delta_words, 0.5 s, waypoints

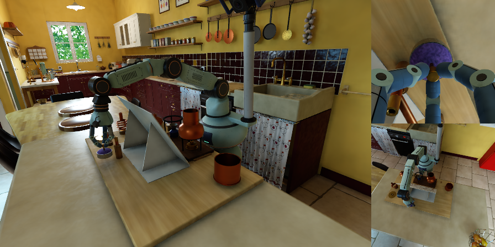R -375 364 782, -9 99 -8, -93 -6 36, 10, tips 0 -14 146, 12 6 146, -11 6 146. Base. Camera 477, -1 34 94, 100 4 0

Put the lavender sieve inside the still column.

R right 34 up 168 away 19 ccw 2 close 10t500511495i485492491m516491490
